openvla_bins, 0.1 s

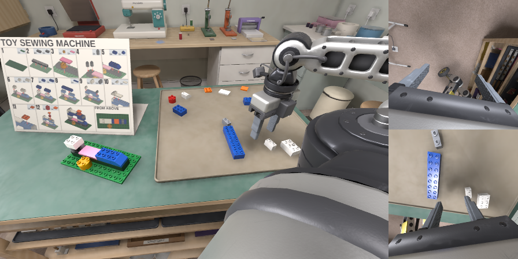R 191 3 475, 0 74 67, 87 -33 37, 52. L -512 378 5, 0 74 67, -5 -67 74, 110. Base. Head -47 42. Camera 407, 0 -74 -67

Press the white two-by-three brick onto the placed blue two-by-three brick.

147 130 131 128 133 133 121 128 128 128 128 128 128 255 128 128 128 128 128
